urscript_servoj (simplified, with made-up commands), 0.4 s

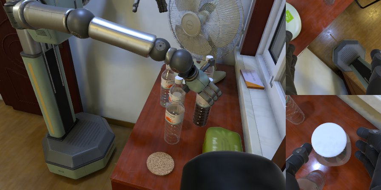R joints 97 19 -140 31 -8 48 -164, 865 -233 956, 45 47 -76, 73 -68 1, 75, tips 0 -47 145, 23 46 147, 0 46 147, -23 46 147. L joints 146 19 -123 93 -50 48 -141, 555 27 1197, 14 -30 -94, -73 -67 10, 126, tips 0 76 145, 23 -74 147, 0 -74 147, -23 -74 147. Torso joints 686. Camera 817 -966 1438, -23 78 -58, 96 29 0
right: servoj([1.6964, 0.3243, -2.4414, 0.5374, -0.1382, 0.8428, -2.8680])
right: rq_move(104)
right: set_thumb([0.000, -0.047, 0.145])
right: set_index([0.023, 0.046, 0.147])
right: set_middle([0.000, 0.046, 0.147])
right: set_ring([-0.023, 0.046, 0.147])
left: servoj([2.5505, 0.3360, -2.1493, 1.6276, -0.8648, 0.8299, -2.4618])
left: rq_move(0)
left: set_thumb([0.000, 0.076, 0.145])
left: set_index([0.023, -0.074, 0.147])
left: set_middle([0.000, -0.074, 0.147])
left: set_ring([-0.023, -0.074, 0.147])
set_torso([0.686])

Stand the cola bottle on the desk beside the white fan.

right: servoj([1.6675, 0.3042, -2.4487, 0.4897, -0.1325, 0.8633, -2.8661])
right: rq_move(98)
right: set_thumb([0.000, -0.049, 0.145])
right: set_index([0.023, 0.047, 0.147])
right: set_middle([0.000, 0.047, 0.147])
right: set_ring([-0.023, 0.047, 0.147])
